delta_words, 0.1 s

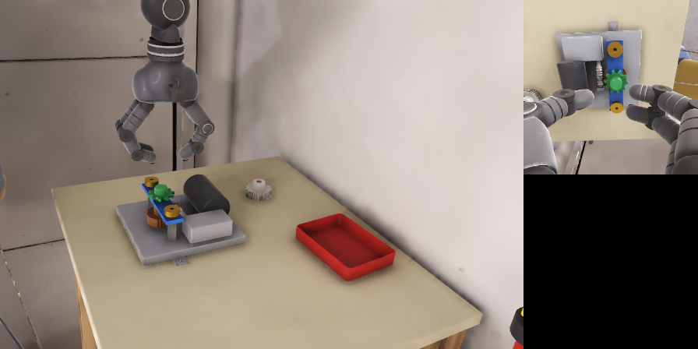R -145 363 812, 0 100 0, -93 0 -38, 43, tips 0 -34 165, 15 32 160, -15 32 160. Camera 1371, 3 43 90, 100 -8 0

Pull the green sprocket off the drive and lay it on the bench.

R left 7 down 1 near 2 ccw 5 open 7t500497495i500504501m500504501
